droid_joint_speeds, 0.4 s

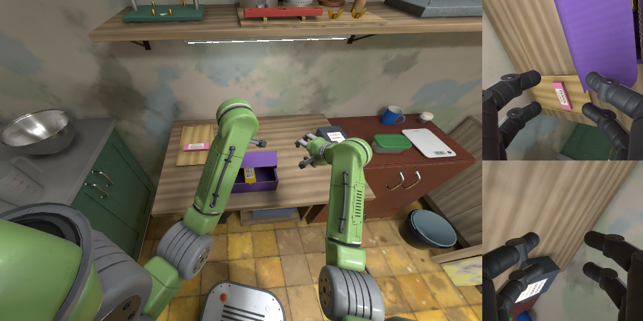R joints -1 -24 82 63 39 -90 -18, 630 -134 178, 69 22 -68, 41 65 63, 44, tips 18 -30 147, 18 29 146, -18 30 146, -18 -30 147. L joints -19 -19 87 71 34 -141 58, 537 131 242, 53 18 -83, -85 11 -52, 44, tips 18 30 146, 18 -30 146, -18 -30 146, -18 29 147. Torso joints 709. Base. Camera 107 15 691, 63 13 -77, 20 -98 0

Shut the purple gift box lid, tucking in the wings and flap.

[0.54, 0.25, -0.28, -0.26, 0.41, 0.51, -0.39, 0.65, 0.000, 0.000, 0.000, 0.000, 0.000, 0.000, 0.000, 0.000, 0.000, 0.000, 0.000, 0.000, -0.20, 0.45, 0.03, -0.62, 0.47, -0.42, 1.35, 0.66, 0.000, 0.000, 0.000, 0.000, 0.000, 0.000, 0.000, 0.000, 0.000, 0.000, 0.000, 0.000, -0.011, 0.000, 0.000, 0.000]
